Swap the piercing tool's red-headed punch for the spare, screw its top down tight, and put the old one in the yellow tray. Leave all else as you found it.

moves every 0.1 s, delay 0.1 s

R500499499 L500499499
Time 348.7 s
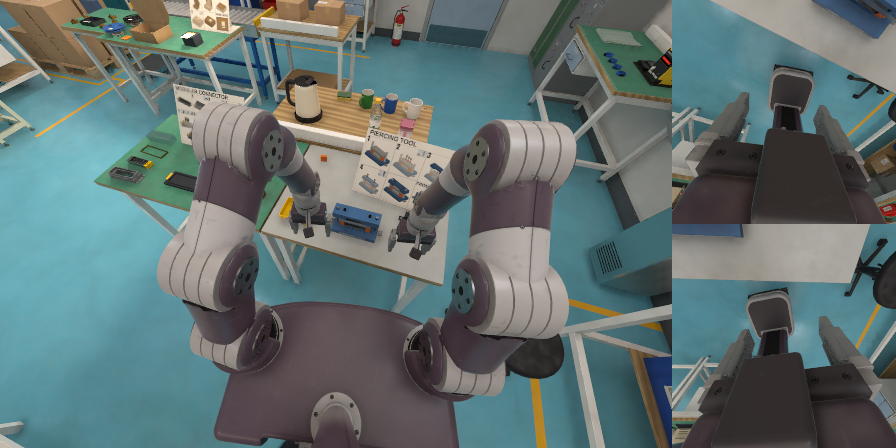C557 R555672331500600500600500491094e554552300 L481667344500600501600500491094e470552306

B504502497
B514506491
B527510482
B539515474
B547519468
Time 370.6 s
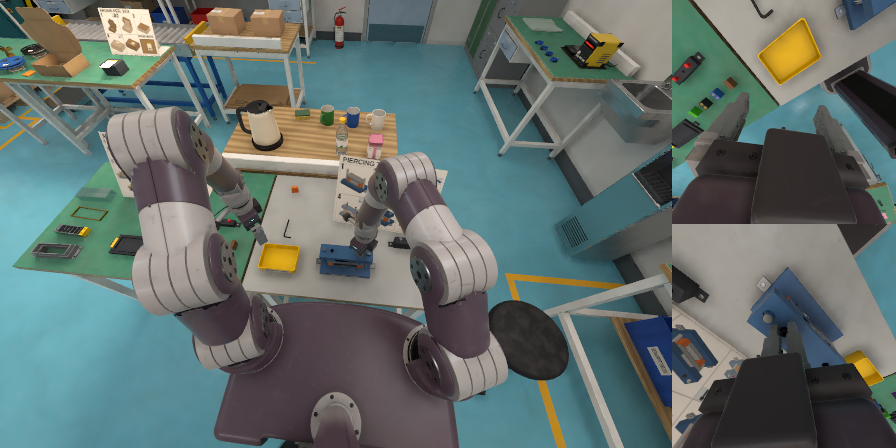C557 R522703342500600500438500422012e531580318 L434668344500600499564499423094e445554306

R500499499500465500500
R500499499500453500500
R500499499500450500500
R500499499500450500500
R500499498500450500500
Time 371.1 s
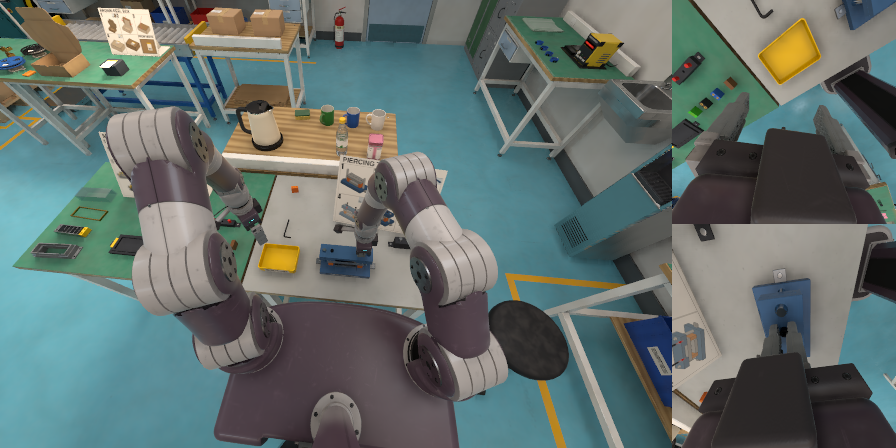C557 R522703342501600500507500400012e530580318 L434668344500600500564499423094e444554306

R500499498500449500500
R500499498500449500500
R500499498499450500500
R500499498499450500500
R500499498500449500500
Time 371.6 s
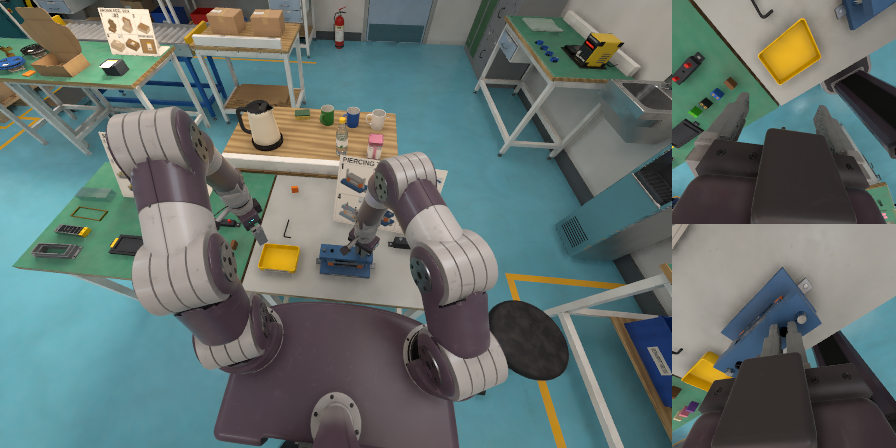C557 R522703342500600500586500449012e530580317 L434668344500600499564499423094e444554306

R500499498500449500500
R501499498499449500500
R501499498499449500500
R501499498500450500500
R501499498500450500500
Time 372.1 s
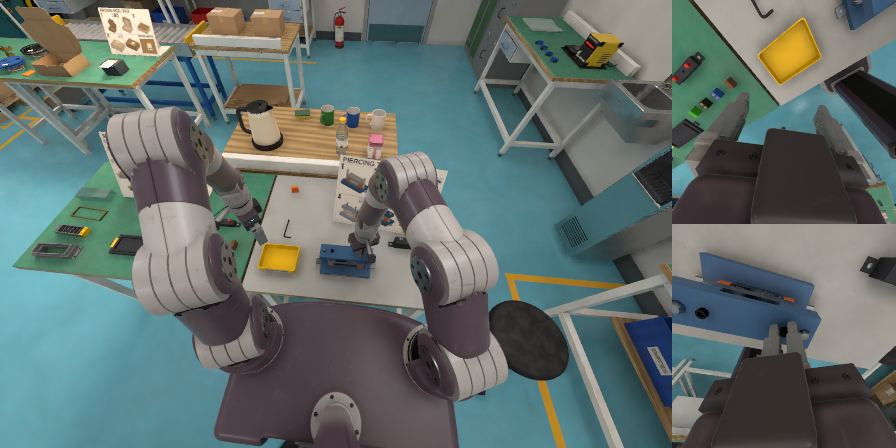C557 R523703342500600500590500544012e531580317 L434668344500600499564499423094e445554306

R501499498500449499500
R501499498500449499500
R501499498500450500500
R501499498500449500500
R501499498500449500500
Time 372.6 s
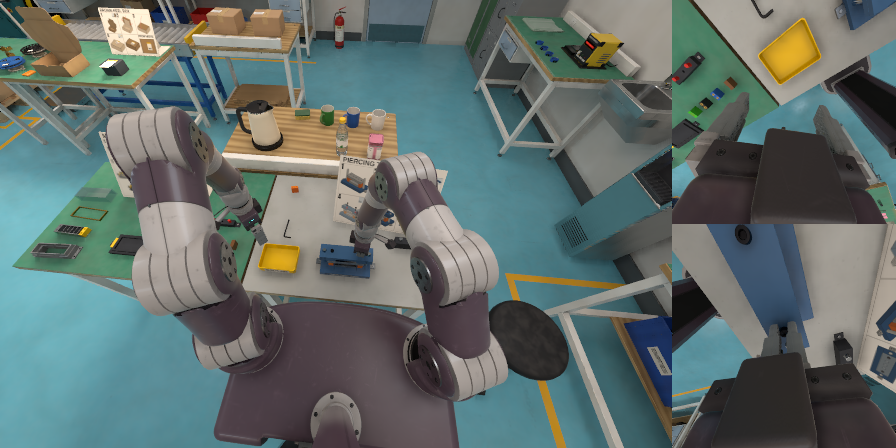C557 R523702342500600500514500599012e531580317 L434668344500600499564499423094e445554306

R501499498500449500500
R501499499500450499500
R501499499500450499500
R501498499500449500500
R501498499500449500500
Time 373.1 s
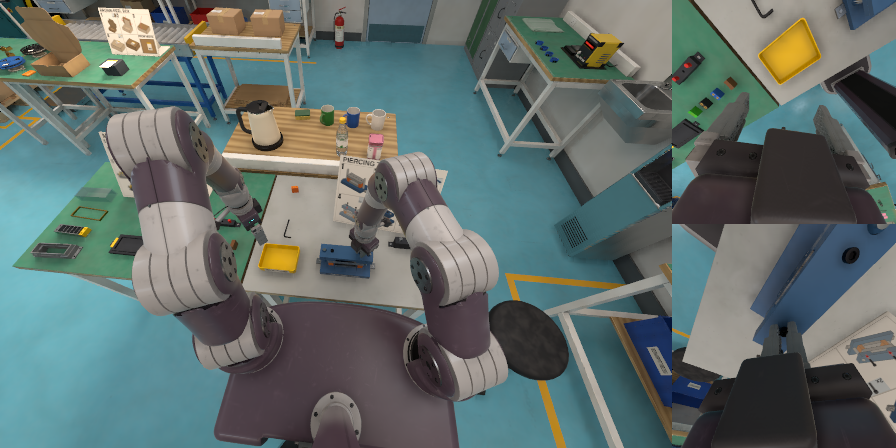C557 R523702342500600500426500567012e531580317 L434668344500600500564499423094e445554306

R501498499500449500500
R501498499500450500500
R501498499500463500500
R501499499500484500500
hold
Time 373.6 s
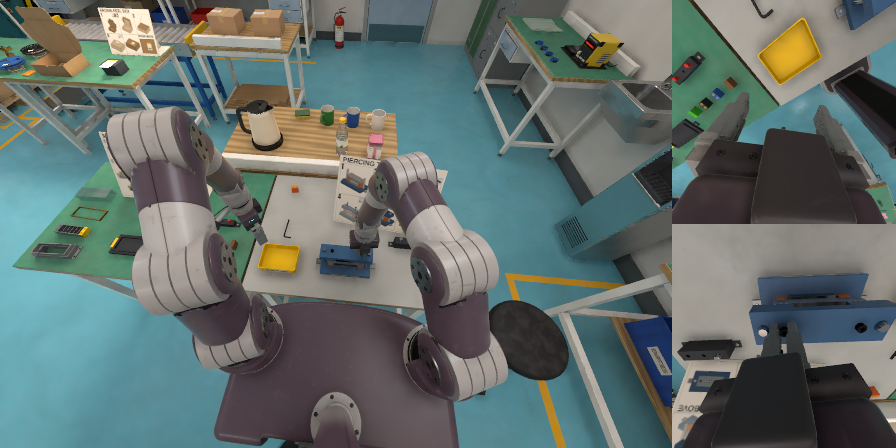C557 R523702342500600500400500491012e531580317 L434668344500600499564499423094e445554306

hold
R501499499500500500510
R501499499500500500507
hold
R500499499
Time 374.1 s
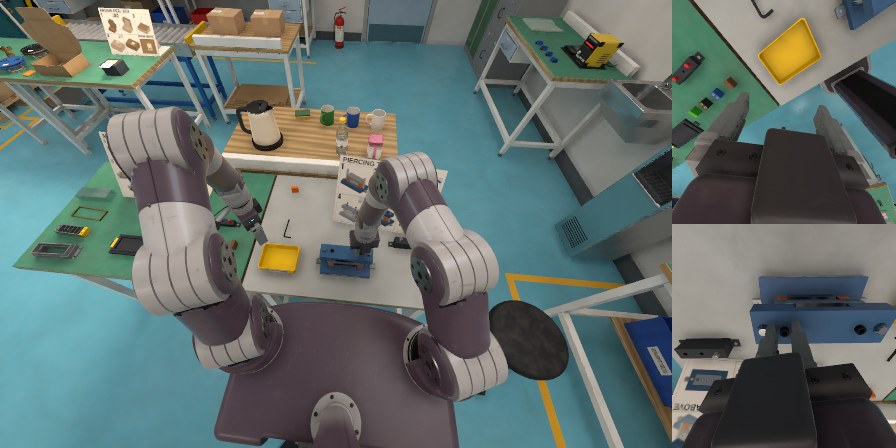C557 R523702342500600500400500491019e531580317 L434668344500600500564499423094e445554306

R500498499500502500500
R501497499500509500500
R501496499500519500500
R501497498500534500500
R501498498500546500500
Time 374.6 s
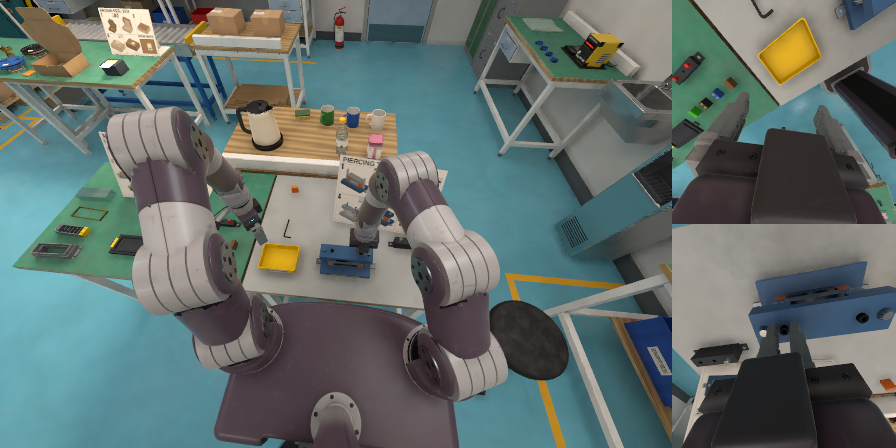C557 R523701342500600500401500513019e531579317 L434668344500600500564499423094e445554306

R500499499500551500500
R500499499500552500500
R501499499500551500500
R501499499500551500500
R501500499500552500500
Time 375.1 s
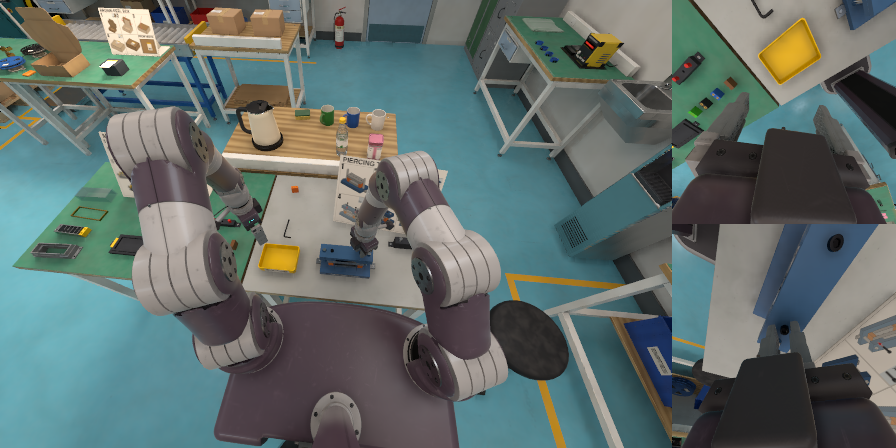C557 R523701342500600500455500589019e531579317 L434668344500600500564499423094e445554306

R501500499501552500500
R501499499500552500500
R500499499500551500500
R500499499500551500500
R501499499500552500500
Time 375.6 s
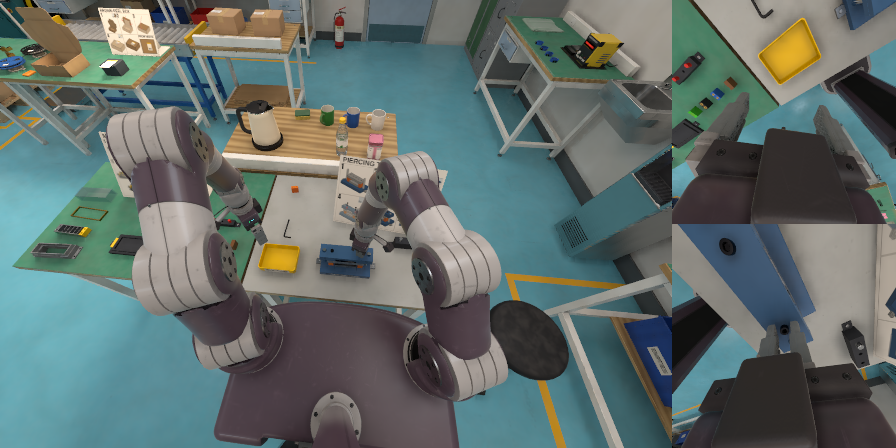C557 R523701342500600500551500586019e531579317 L434668344500600500564499423094e445554306

R501499499500552500500
R501499499500551500500
R500499499501551500500
R500500499501552500500
R501500499500552501500
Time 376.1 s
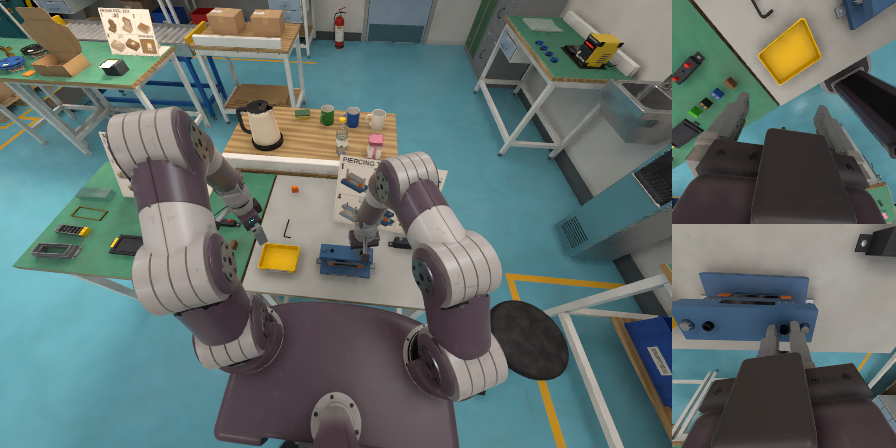C557 R523701342501600500600499504019e531579316 L434668344500600499564499423094e445554306

R501499499500552501500
R501499499500552500500
R501499499500551500500
R500499499501551500500
R500499499501552500500
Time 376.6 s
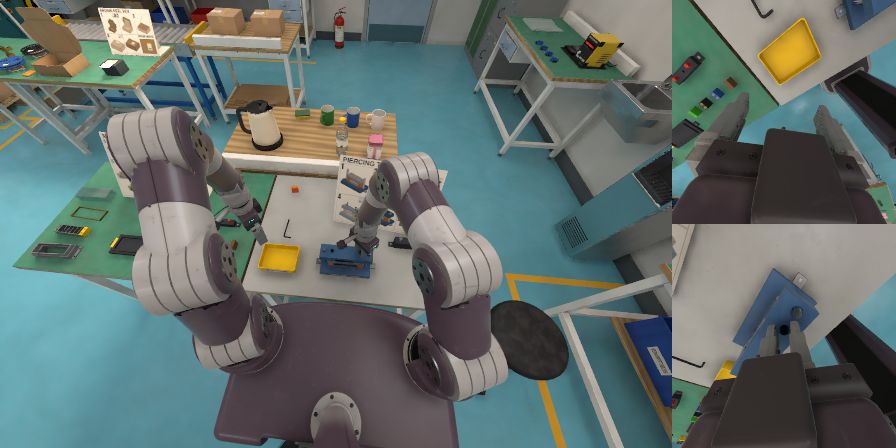C557 R523701342500600500558500418019e531579316 L434668344500600499564499423094e445554306

R501500498500552500500
R501499499500552501500
R501499499501551500500
R501500499501548500500
R500502499500536500500
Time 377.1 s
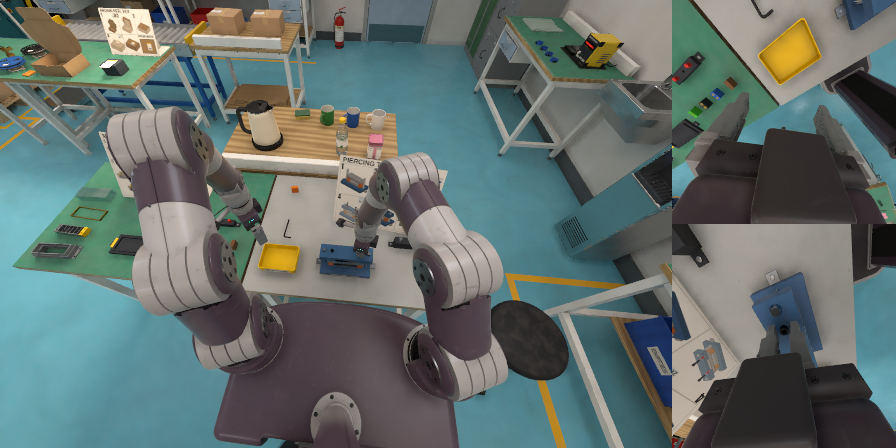C557 R523701342500600500463500407019e531579316 L434668344500600500564499423094e445554306

R500502499500523500500
R501501499500511500500
R501500499
hold
R500499499501499500481
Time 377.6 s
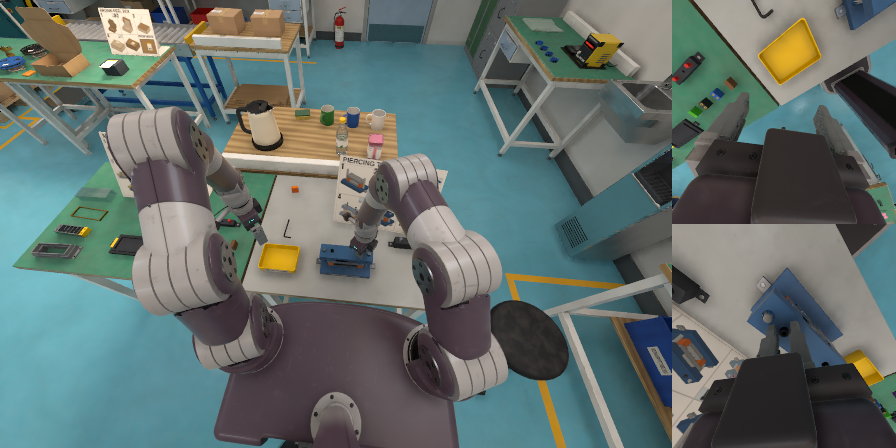C557 R523702342500600500437500422019e531580317 L434668344500600500564499423094e445554306

hold
hold
hold
R501500499500495500500
R501500499500476500500
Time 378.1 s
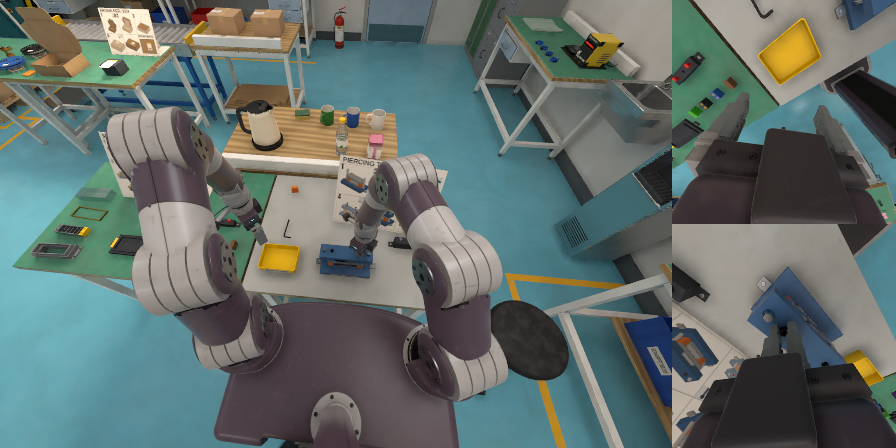C557 R522702342500600500439501421012e531580316 L434668344500600499564499423094e445554306

R501499499500458500500
R501499499499451500500
R501499499499450500500
R501499499500449500500
R501499499500449500500
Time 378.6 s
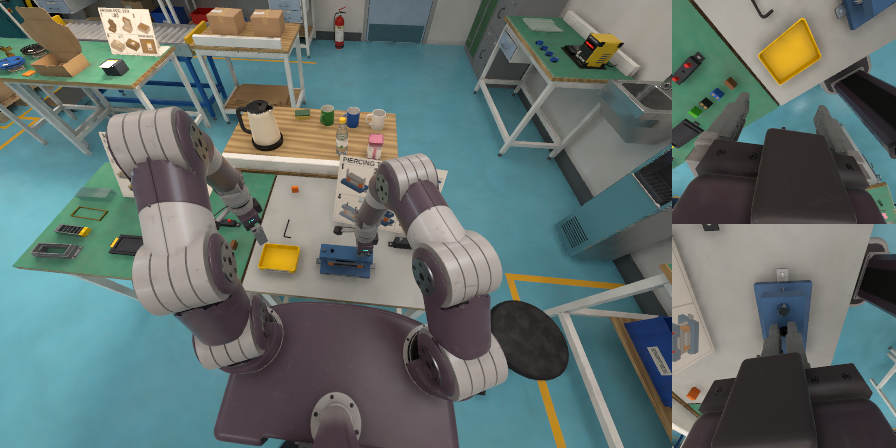C557 R523702342500600500516500401012e531580317 L434668344500600499564499423094e445554306

R501499499500450500500
R501499498500450500500
R501499498500449500500
R501499498500449500500
R501499498500449500500
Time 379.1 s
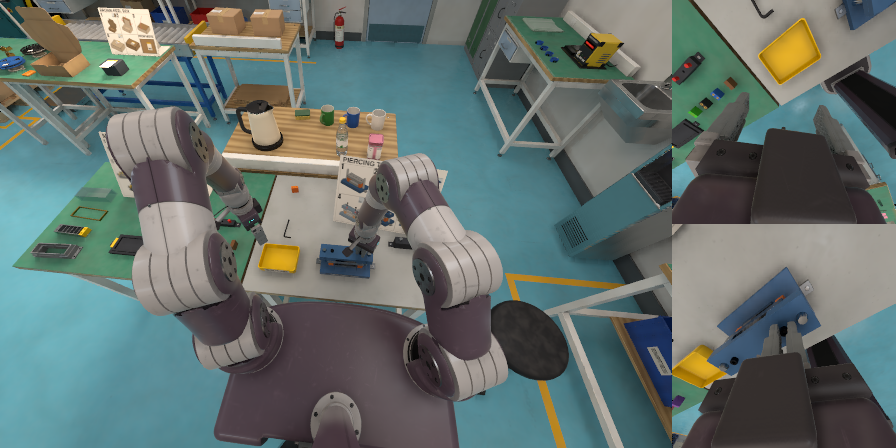C557 R523702342500600500591500458012e531580316 L434668344500600499564499423094e445554306

R501499499500449499500
R501499499500450499500
R501499499499450500500
R501499499499449500500
R501499499500449500500
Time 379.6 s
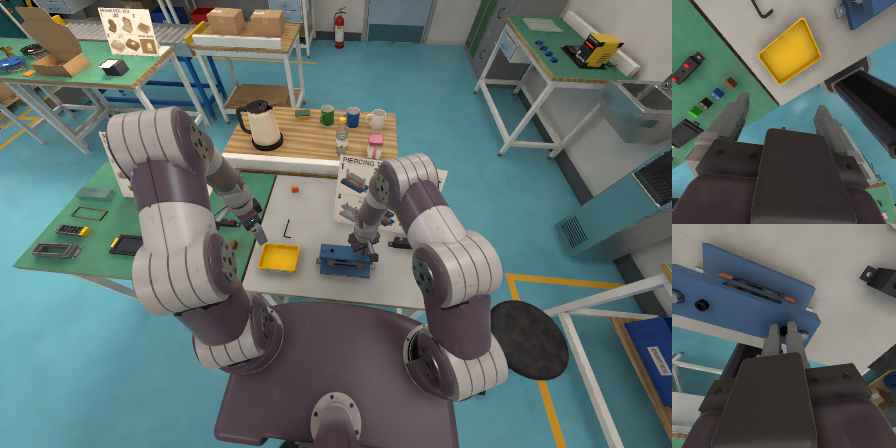C557 R523702342500600500585500552012e531580317 L434668344500600500564499423094e445554306

R501499499501449500500
R501499499500450500500
R501499499500450500500
R501499499500449500500
R501499499500449500500
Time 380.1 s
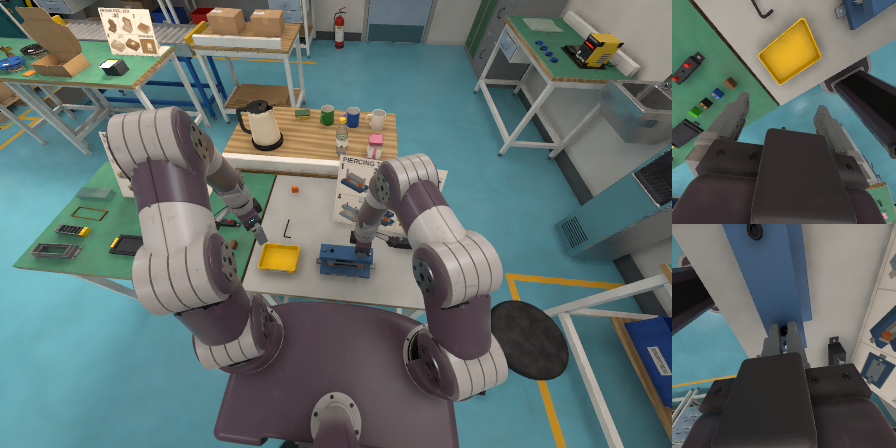C557 R523702342500600500504500600012e531580317 L434668344500600500564499423094e445554306

R501499499501449500500
R501499499501450500500
R501499499500450500500
R501499498500449500500
R501499498500449500500
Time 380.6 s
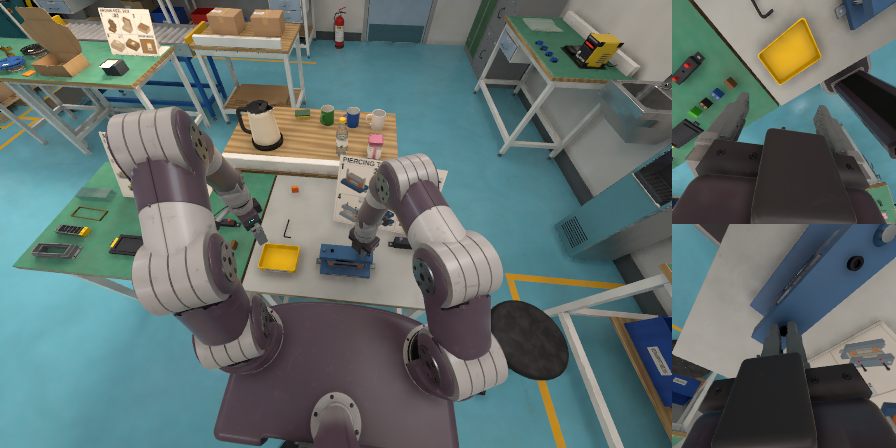C557 R523702342500600500420500559012e531580316 L434668344500600500564499423094e445554306

R501499499500449500500
R501499499500455500500
R501499499500474500500
R501499499500491500500
hold
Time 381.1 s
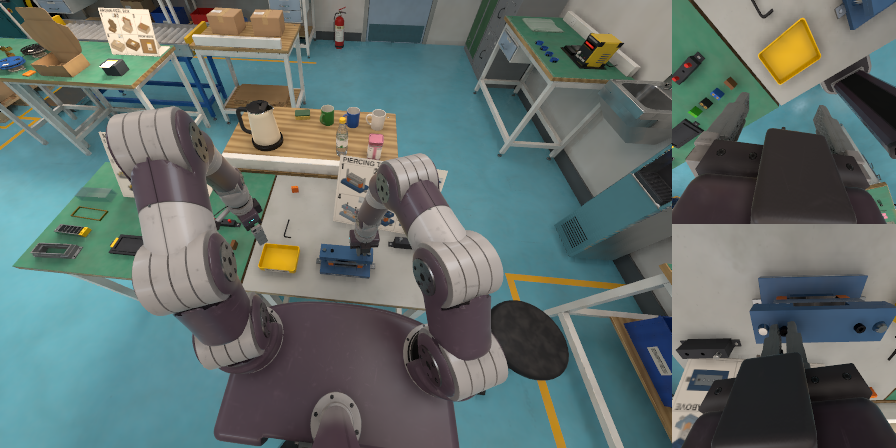C557 R523702342500600500400500491012e531580316 L434668344500600500564499423094e445554306

hold
R501499499500501500510
R501499499500501500507
hold
hold
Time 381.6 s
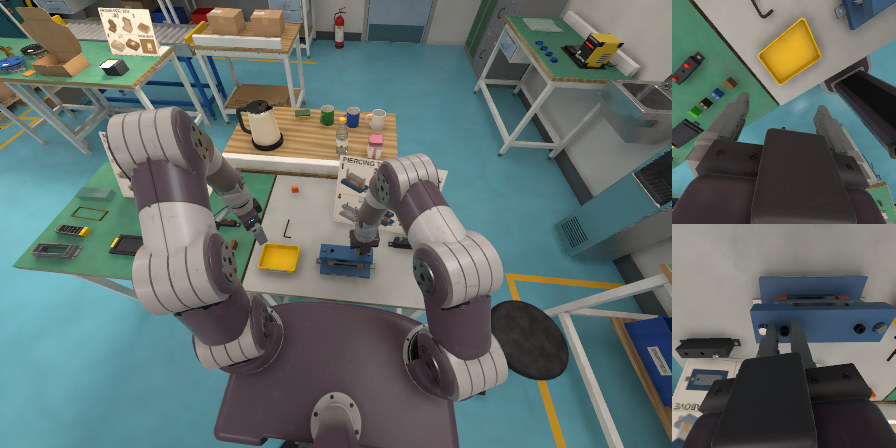C557 R523702342500600500400500491019e531580316 L434668344500600500564499423094e445554306

R500499499501501500500
R500498499501508500500
R501497498500519500500
R501498498500534500500
R501499499500546500500
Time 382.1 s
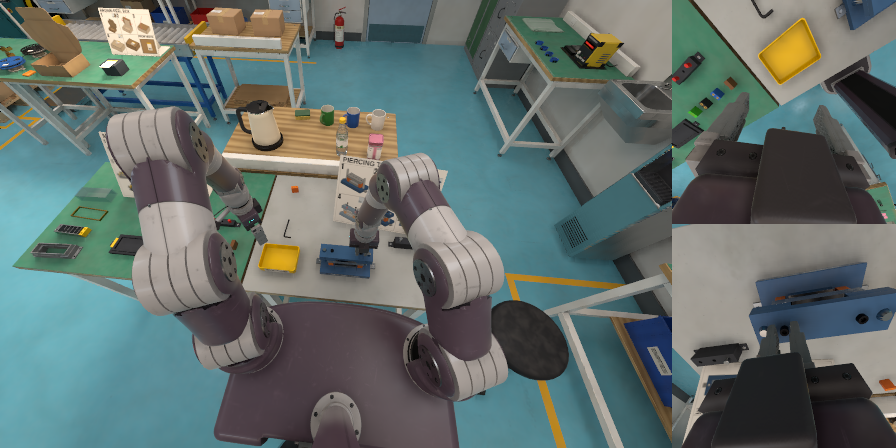C557 R523701342500600500401500513019e531580316 L434668344500600500564499423094e445554306

R500499500500551500500
R500499499500552500500
R501500499500552500500
R501500499500552500500
R501499499500551500500
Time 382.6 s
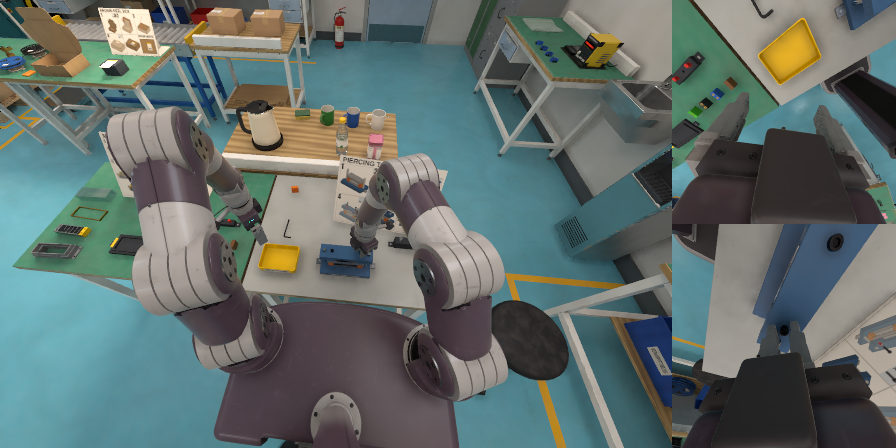C557 R523701342500600500455500589019e531580316 L434668344500600500564499423094e445554306

R501499499501551500500
R501499499501552500500
R500499499500552500500
R500499499500552501500
R501499499500551501500
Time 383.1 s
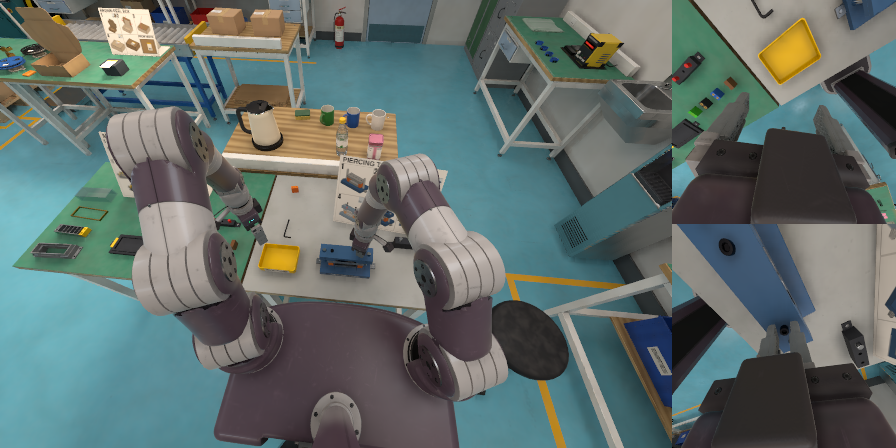C557 R522701342500600500551500586019e531580316 L434668344500600500564499423094e445554306

R501499499500551500500
R501500499500552500500
R500500499500552500500
R500499499500552500500
R501499499500551500500
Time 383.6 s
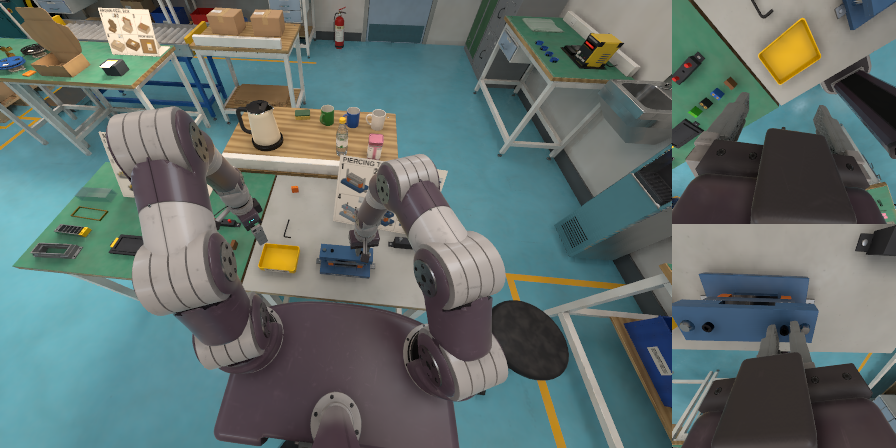C557 R522701342500600500600500504019e531580316 L434668344500600500564499423094e445554306

R501499499501551500500
R501499498501552500500
R500499498500552501500
R500499499500552501500
R501500499500551500500
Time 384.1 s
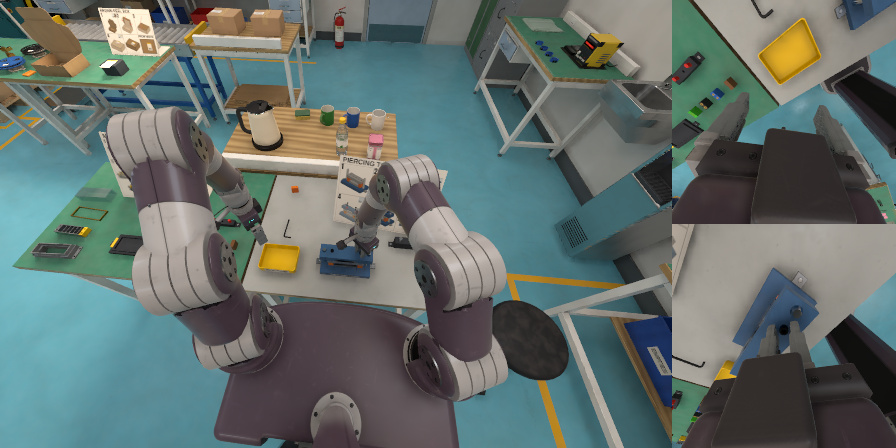C557 R522701342500600500558500418019e531580316 L434668344500600500564499423094e445554306

R501500499500551500500
R501499499501552500500
R501499499501552500500
R500499499500548500500
R500501499500536500500
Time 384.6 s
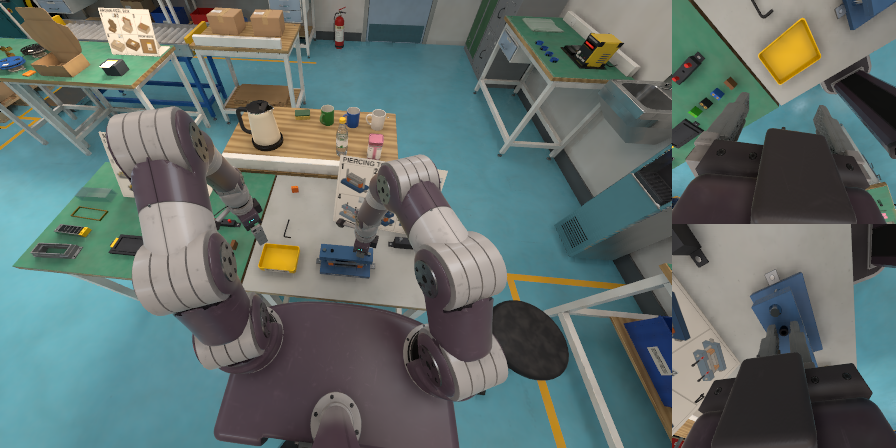C557 R523701342500600500463500407019e531580315 L434668344500600500564499423094e445554306

R501502499501523500500
R501501499501511500500
hold
hold
R501499499500499500481
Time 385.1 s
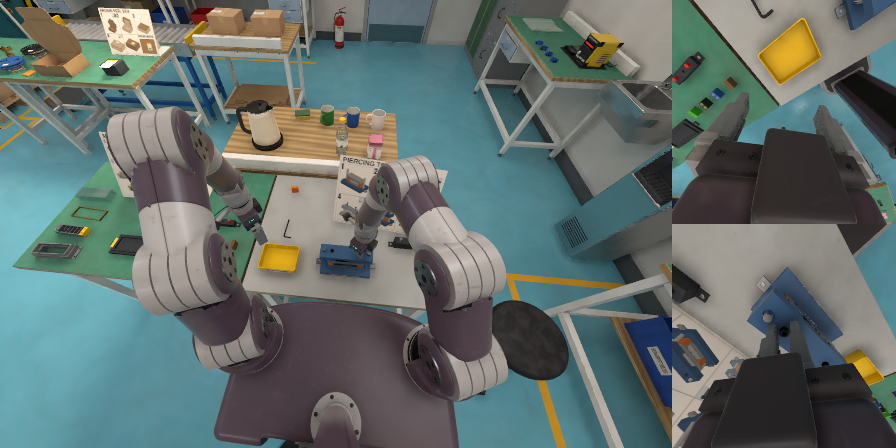C557 R523702342500600500437500422019e531581316 L434668344500600500564499423094e445554306

hold
hold
hold
R500500499500495500500
R500500499500476500500
